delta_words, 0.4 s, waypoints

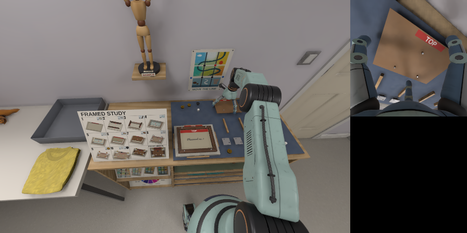R 360 696 637, 0 100 0, 100 0 6, 142, tips 0 -88 143, 76 44 144, -76 44 143. Base. Camera 737, 0 80 61, 100 0 0

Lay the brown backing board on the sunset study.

R down 12 tipaway 0t500503502i497498501m502499501 B500500500
